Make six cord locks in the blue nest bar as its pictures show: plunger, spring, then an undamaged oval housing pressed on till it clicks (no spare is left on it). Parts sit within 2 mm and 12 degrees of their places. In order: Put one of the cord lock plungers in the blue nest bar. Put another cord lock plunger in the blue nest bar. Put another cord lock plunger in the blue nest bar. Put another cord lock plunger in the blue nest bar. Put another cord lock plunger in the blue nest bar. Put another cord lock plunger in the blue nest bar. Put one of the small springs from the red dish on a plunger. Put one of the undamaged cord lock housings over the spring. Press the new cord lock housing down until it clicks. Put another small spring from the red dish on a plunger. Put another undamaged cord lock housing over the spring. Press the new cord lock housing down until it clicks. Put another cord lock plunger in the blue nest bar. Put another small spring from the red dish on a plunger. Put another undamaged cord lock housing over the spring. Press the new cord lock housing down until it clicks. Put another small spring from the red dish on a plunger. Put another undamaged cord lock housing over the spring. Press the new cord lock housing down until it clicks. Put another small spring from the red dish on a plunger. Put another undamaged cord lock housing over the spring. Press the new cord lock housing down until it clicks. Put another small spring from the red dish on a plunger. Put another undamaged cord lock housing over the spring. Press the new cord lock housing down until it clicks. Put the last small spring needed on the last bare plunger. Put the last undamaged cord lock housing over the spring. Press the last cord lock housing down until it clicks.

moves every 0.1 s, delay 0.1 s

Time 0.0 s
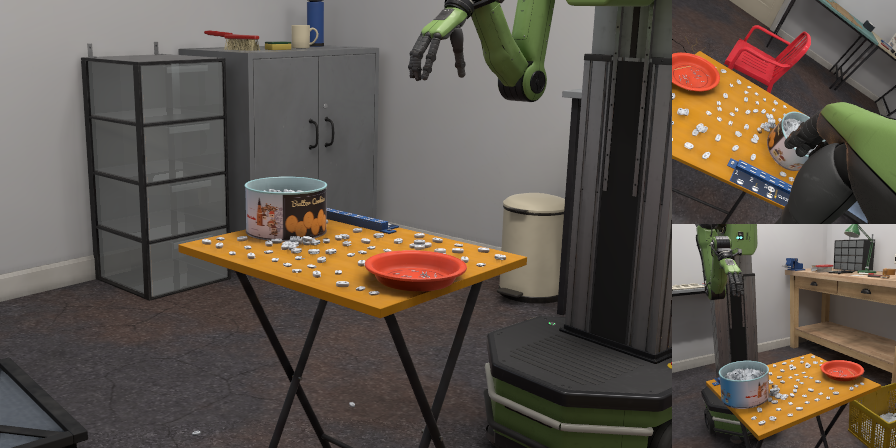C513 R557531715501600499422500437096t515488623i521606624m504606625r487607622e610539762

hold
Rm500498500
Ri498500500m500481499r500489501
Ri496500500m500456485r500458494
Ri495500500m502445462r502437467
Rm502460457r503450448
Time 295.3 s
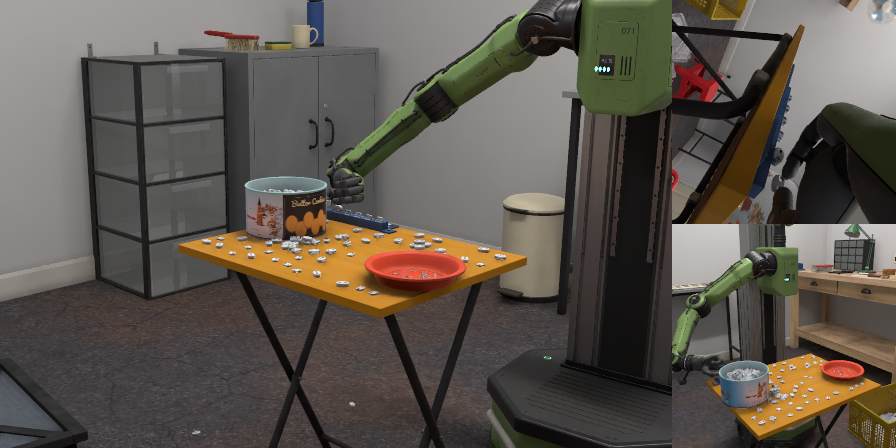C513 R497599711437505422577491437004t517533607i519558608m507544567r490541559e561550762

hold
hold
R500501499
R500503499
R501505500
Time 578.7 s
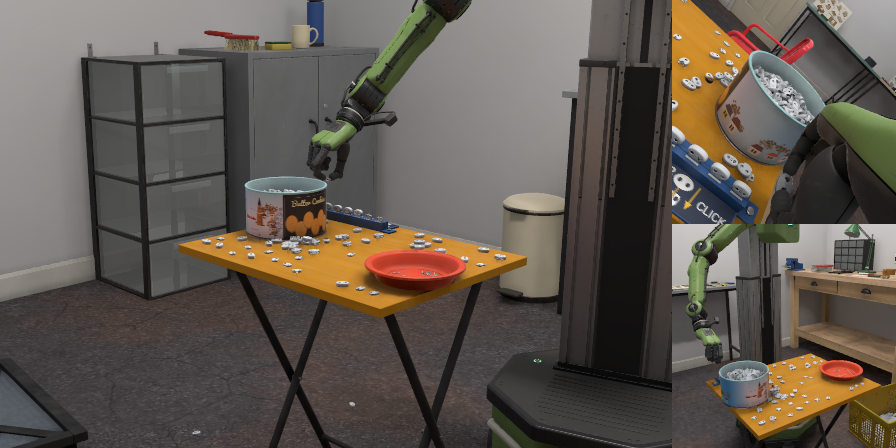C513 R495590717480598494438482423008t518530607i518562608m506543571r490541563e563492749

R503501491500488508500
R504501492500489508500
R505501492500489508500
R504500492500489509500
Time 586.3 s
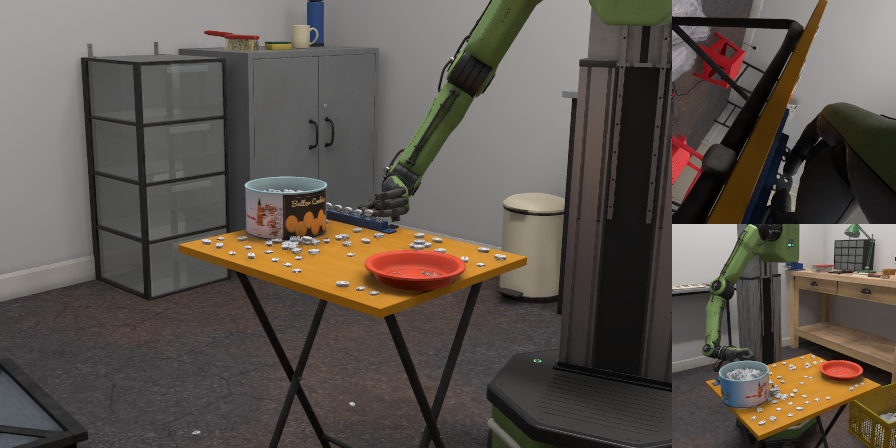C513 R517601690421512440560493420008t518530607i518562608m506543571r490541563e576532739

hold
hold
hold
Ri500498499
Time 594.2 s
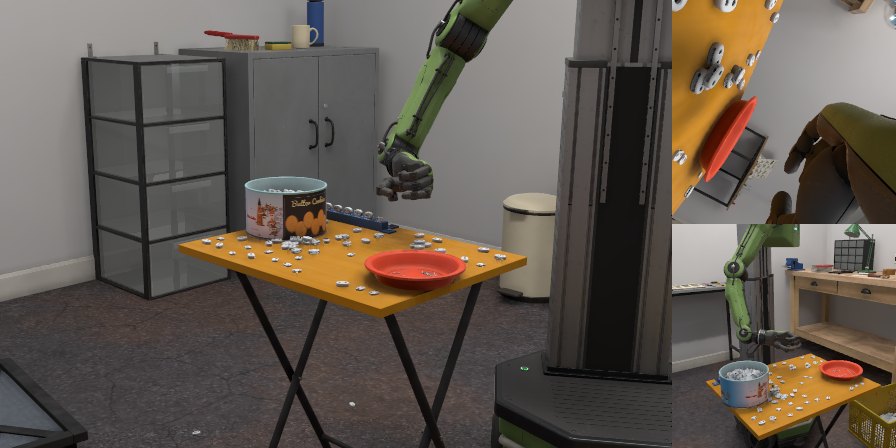C513 R529582641445513417583499445011t517529606i518565608m506543574r490540566e567512717

B500500552
B500500539
R500500501 B500500524
B500500510
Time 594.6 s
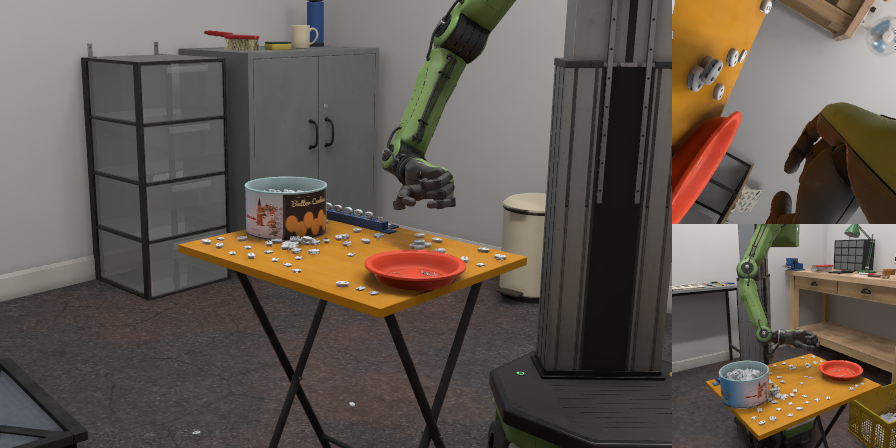C513 R538582624458513410590500457011t517529606i518565608m506543574r490540566e564512703

R499500501
hold
hold
hold
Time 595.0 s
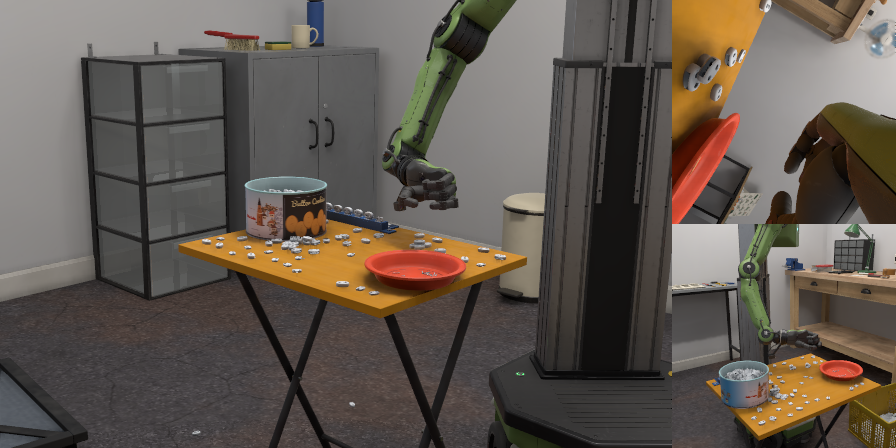C513 R538582623458513410591499458011t517529606i518565608m506543574r490540566e564512701

R497504493503503495500t500505500i500494499
R493508486507506489500
R488511479511509482500i500495500
R485512476514512478500i500496500
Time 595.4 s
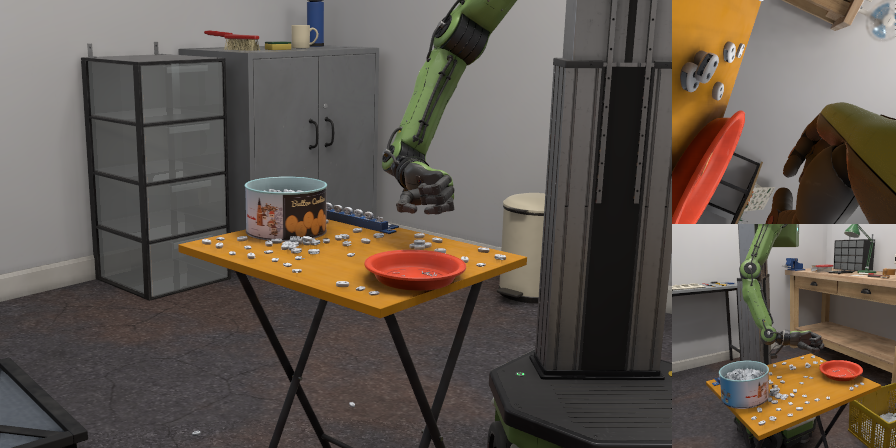C513 R536585620455523414588493453004t517533606i518561608m506543574r490540566e564512700

R485512476514514477500t500501500
R485510477513516477500t500502500
R485508478512517478500t500499500
R486507480512519478500t501502498i501496498m500500499r500500499
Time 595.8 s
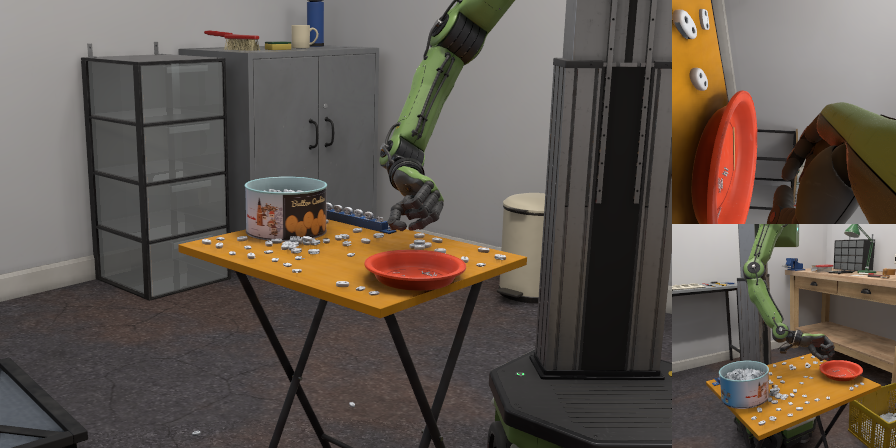C513 R529591610452554431570476432001t517535606i518558608m506543574r490540566e562512695

R488505481511520479500t500500499i500499499m500501500r500501500
R488504483510521480500t501504498i501496498m500500499r500501498
R488502485508522480500t500501501i500502501m500500501r500500501
R489501487507523481500
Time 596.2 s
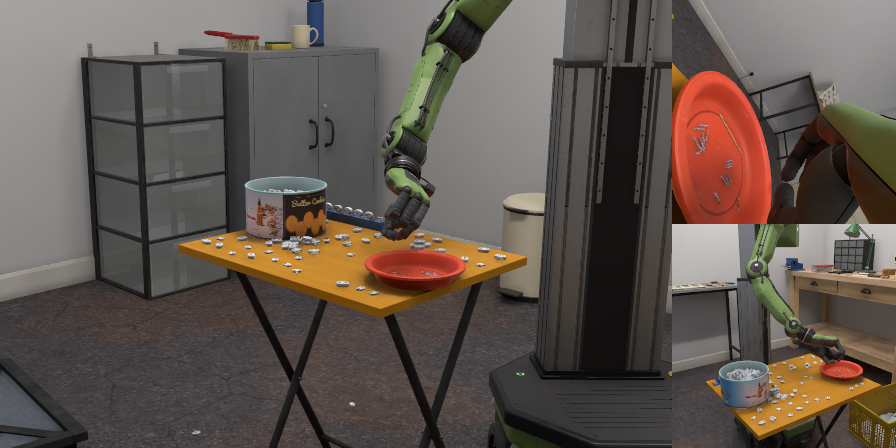C513 R524594604456578456538471412000t518537605i519555606m506543573r490541565e560511691

R490500489507524482500
R491499490506526483500i499501501
R492498492505526485500
R493497493504527486500
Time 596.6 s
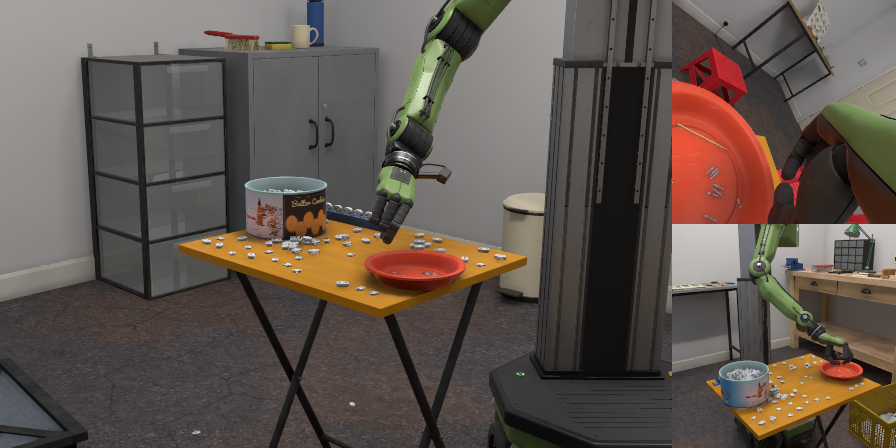C513 R520594600466591478496475403000t518537606i518558608m506543574r490540566e558511688

R493496494504528487500
R494496496503528488500
R495495497502528489500
R496495499501529489500
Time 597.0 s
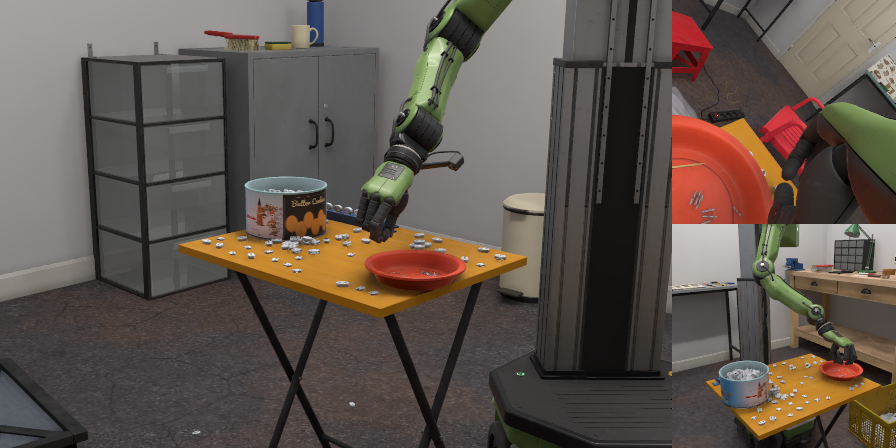C513 R518593599479598493454484413000t518537606i518558608m506543574r490540566e558511684

R498494499501529490500
R499495501501530492500
R500494501501530493500
R501494502500530493500
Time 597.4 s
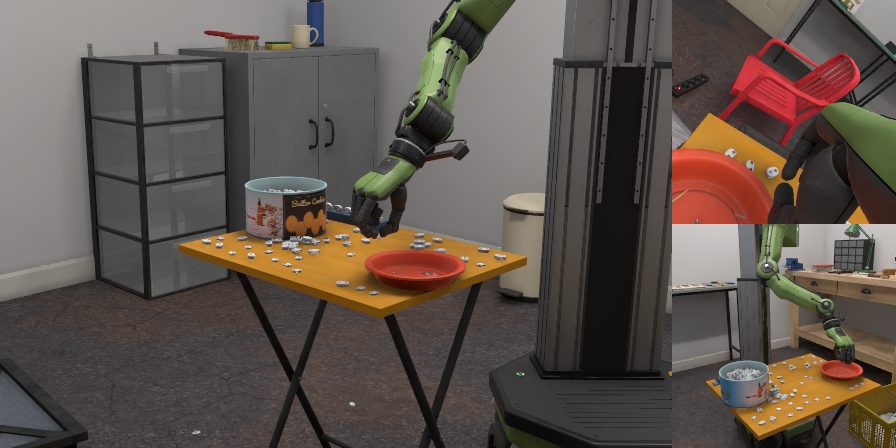C513 R518591599492600501419494441000t518537606i518558608m506543574r490540566e559512679

R502493503500530494500
R502493503500530495500
R504492503500530496500
R505493503501530497500
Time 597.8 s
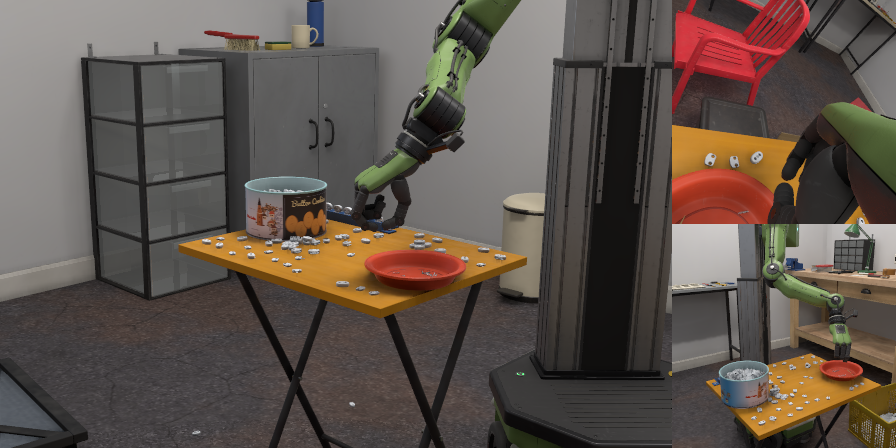C513 R519588600501600501402501482000t518537606i518558608m506543574r490540566e561514673

R506492504501531497500
R507492504501531498500
R508492505501530499500
R509491504501530500500
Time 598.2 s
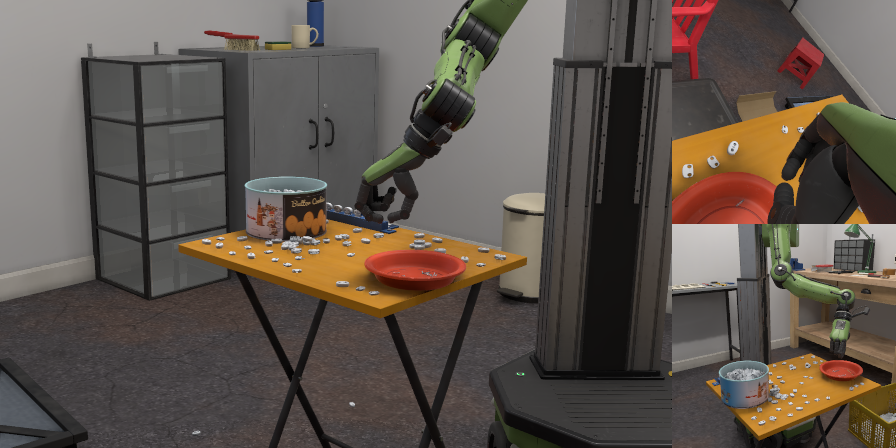C513 R522585602505600500404505527000t518537606i518558608m506543574r490540566e563514665

R510491504501531501500
R511491503501531502500
R512491504502530503500
R512491503503529504500
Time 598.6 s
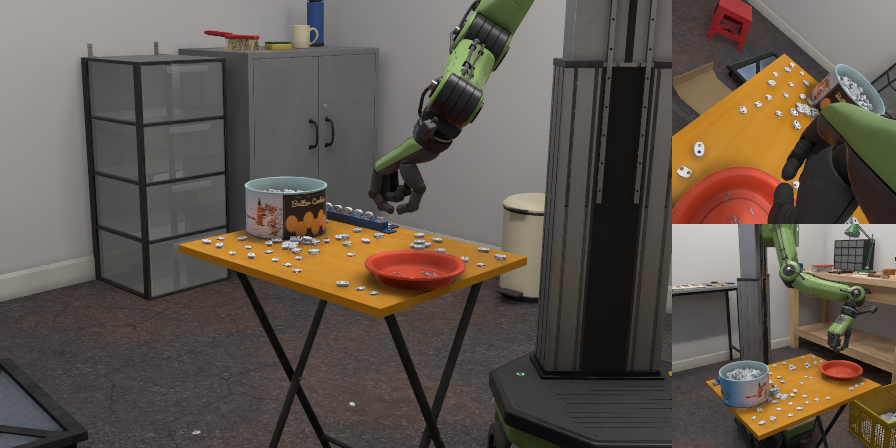C513 R527581603503600500426502567000t518537606i518558608m506543574r490540566e566514656

R512492502503525504500
R510494501503518503500
R505496501502510502500
R501498501
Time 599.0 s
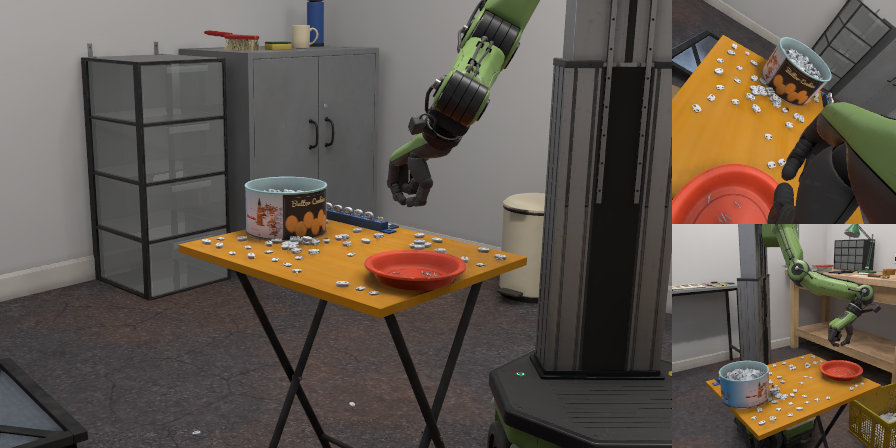C513 R531578604498600503451496587000t518537606i518558608m506543574r490540566e569513647

hold
hold
R501500500
R501505500e500505500
R500512500e500512500
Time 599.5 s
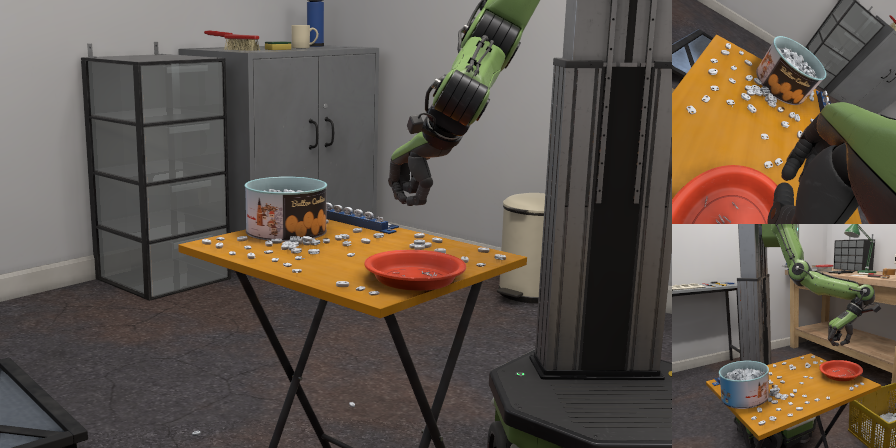C513 R531578604498600503452496588000t518537606i518558608m506543574r490540566e569513647

R500520500e500519499
R500525499e501522499
R500528499e501523498
R500526499e501522499
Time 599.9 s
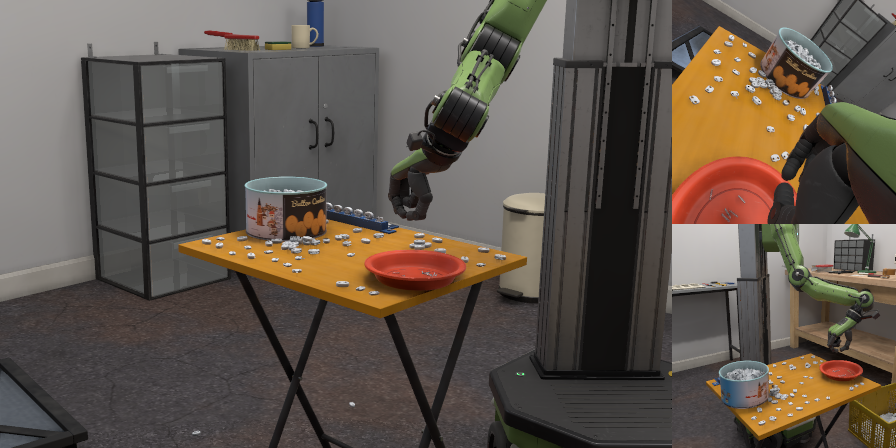C513 R531586604498600503452496588000t518537606i518558608m506543574r490540566e570520647

R500524500e500523500
R500522500e500522500
R500518500e499522501
R500510500e499516502
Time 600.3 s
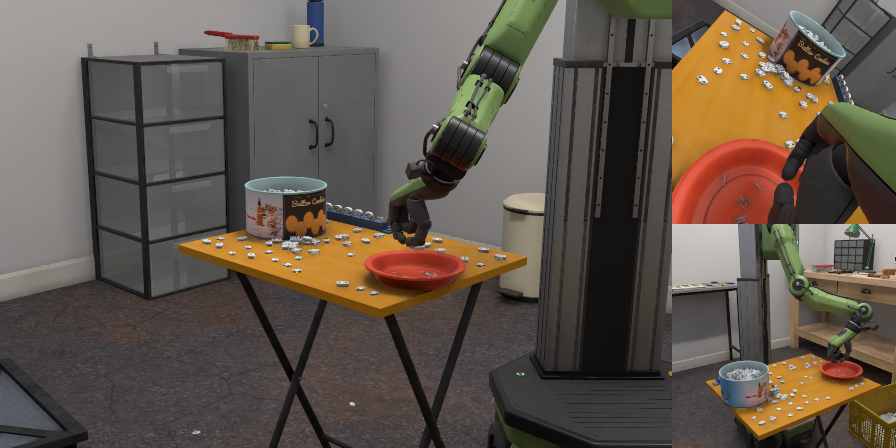C513 R531597604498600503452496588000t518537606i518558608m506543574r490540566e570530646

R501503500
hold
hold
R500501500
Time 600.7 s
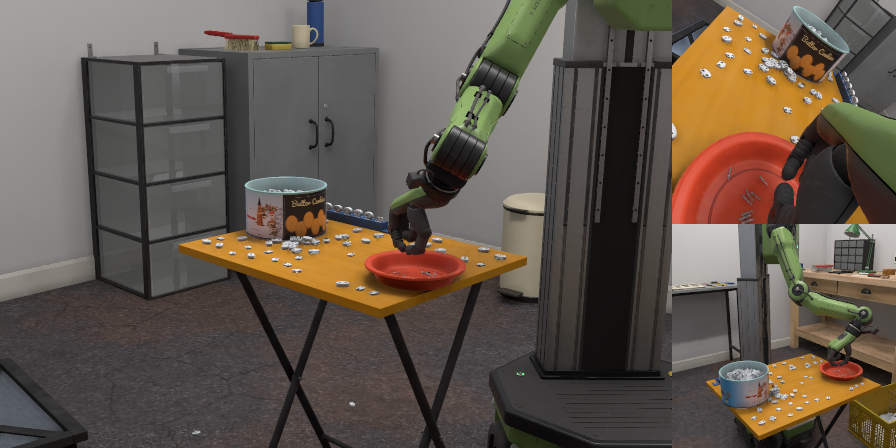C513 R531599604498600503452496587000t518537606i518558608m506543574r490540566e569534647

hold
R501497500
R504492501500499501500
R504491501
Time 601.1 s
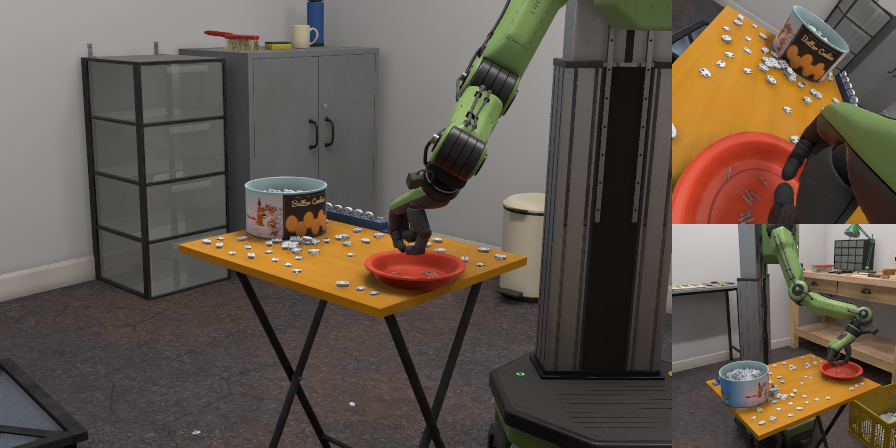C513 R531599604498600503452496587000t518537606i518558608m506543574r490540566e569534647

R502495501500499500500
hold
hold
hold
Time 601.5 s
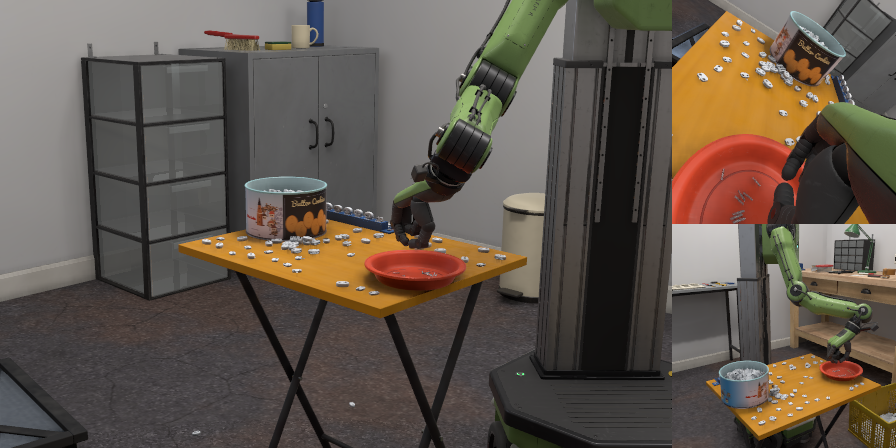C513 R532597604497600504450496587000t518537606i518558608m506543574r490540566e569534649

R500502500
R500509500e500509499
R501517500e500517500
R501523500e501521499
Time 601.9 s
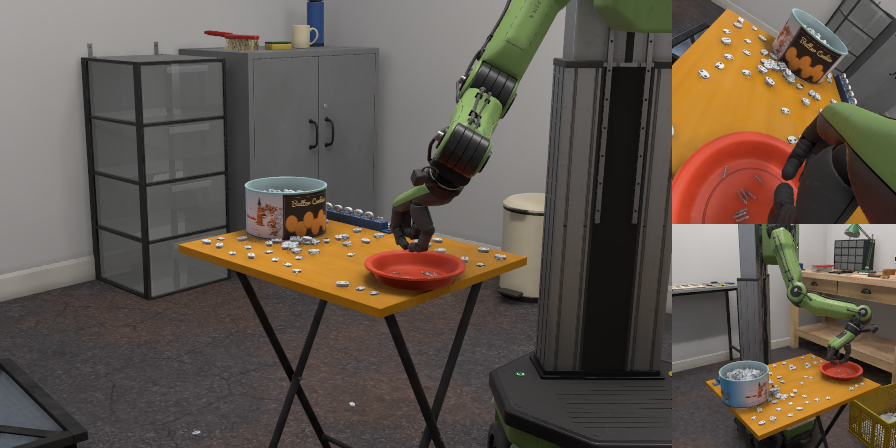C513 R532599604497600503451496587000t518537606i518558608m506543574r490540566e569535649

R500524500e501520499
R500521500e500520499
R500514499e499520500
Re499512501
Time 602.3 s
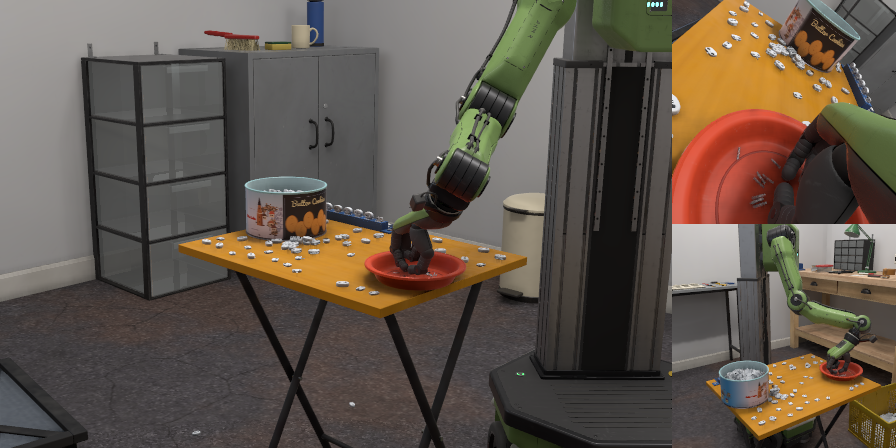C513 R532609604498600503451496587000t518537606i518558608m506543574r490540566e570544648

R500501500
hold
hold
hold
R499500500
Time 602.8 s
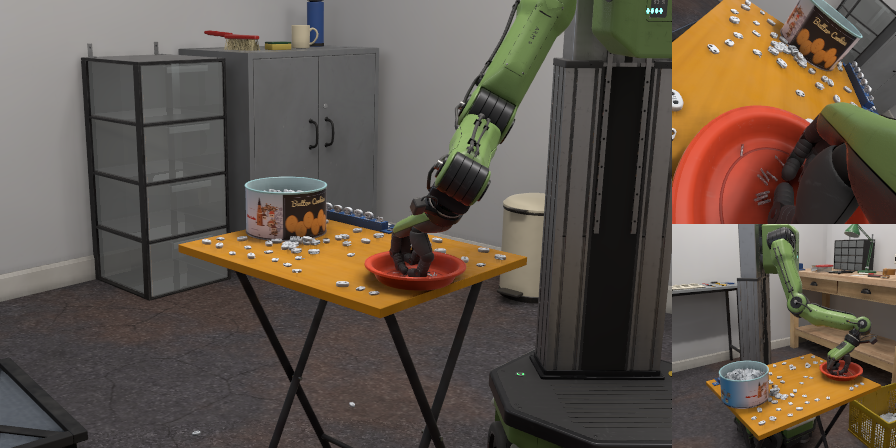C513 R532609604497600503450496587000t518537606i518558608m506543574r490540566e569547649

R498500500
R497500499501501500500
R496500499
R496500499500500500500
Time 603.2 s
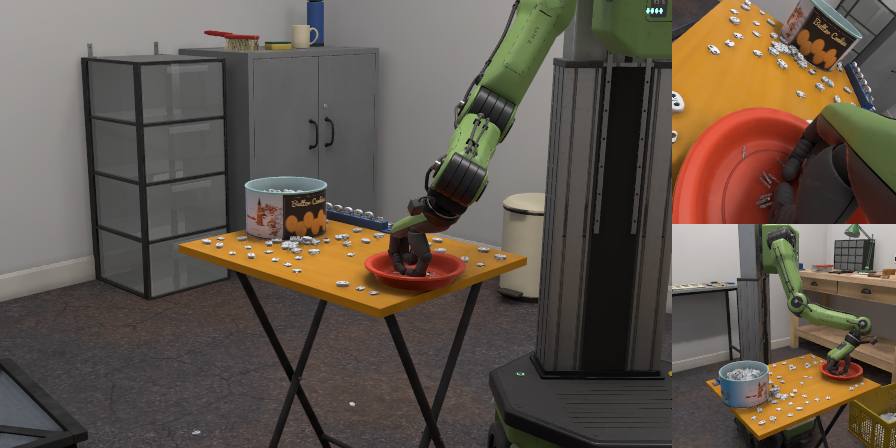C513 R531609604498600504451495587000t518537606i518558608m506543574r490540566e569547648

R496500500
hold
hold
hold
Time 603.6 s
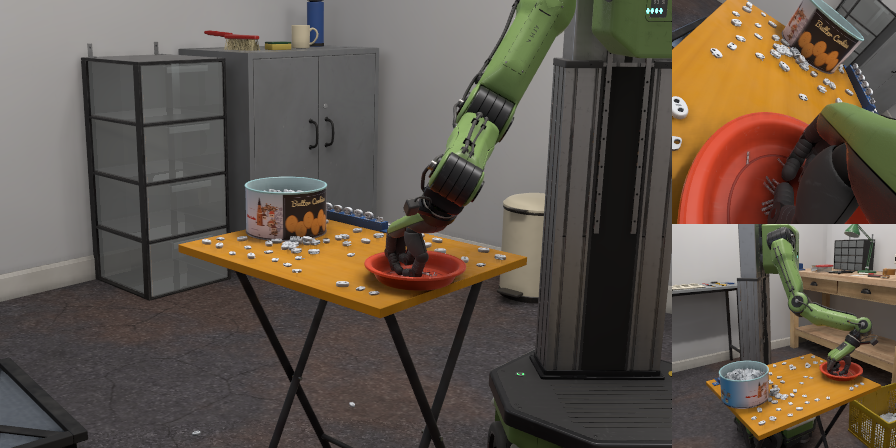C513 R530609604498600504451495587000t518537606i518558608m506543574r490540566e568546647

hold
R501500499
hold
hold
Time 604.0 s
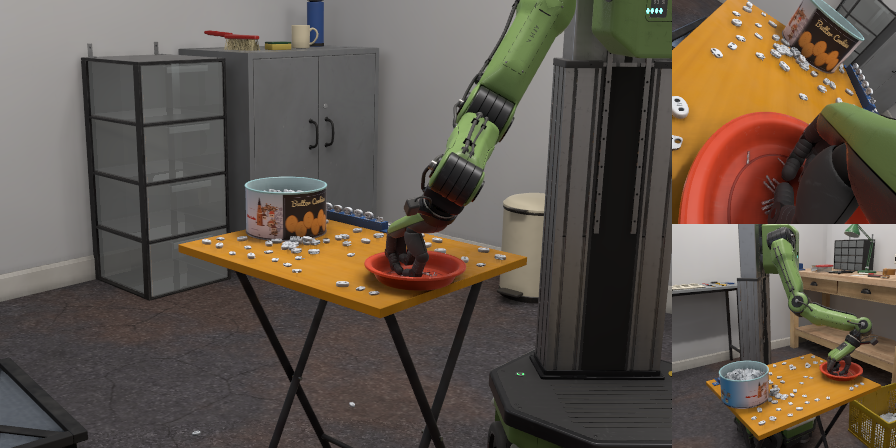C513 R530609604498600504451496587000t518537606i518558608m506543574r490540566e569546647

R500502500
R500503500e500504500
hold
hold
